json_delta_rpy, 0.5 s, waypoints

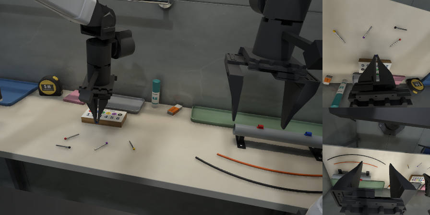R 283 -260 199, -1 2 -100, 0 100 2, 75. L 424 89 49, 8 10 -99, -27 96 7, 4. Camera -55 -148 382, 86 12 -49, 18 -98 7

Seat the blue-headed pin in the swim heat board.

{"right": {"position": {"x": 0.0, "y": 0.0, "z": -0.1}}, "left": {"position": {"x": 10.3, "y": 33.4, "z": -1.5}, "rotation": {"roll": -8.1, "pitch": 12.4, "yaw": -19.1}, "grip": 0.00}}
